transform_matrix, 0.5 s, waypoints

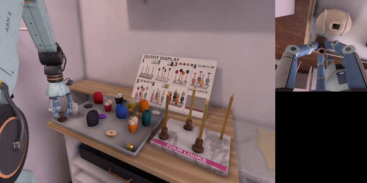R 417 165 42, 0 0 -100, -56 -83 1, 19, tips 0 -16 146, 15 9 146, -17 9 146. Base. Camera -143 -244 385, 93 11 -36, 13 -99 3
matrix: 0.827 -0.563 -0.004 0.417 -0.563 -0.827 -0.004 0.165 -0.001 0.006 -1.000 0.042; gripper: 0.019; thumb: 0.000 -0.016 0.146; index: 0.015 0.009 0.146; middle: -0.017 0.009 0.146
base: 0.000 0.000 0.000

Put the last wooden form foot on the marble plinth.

matrix: 0.827 -0.563 -0.003 0.415 -0.563 -0.827 -0.004 0.134 0.000 0.005 -1.000 0.101; gripper: 0.004; thumb: 0.000 -0.008 0.142; index: 0.004 0.002 0.140; middle: -0.005 0.004 0.141
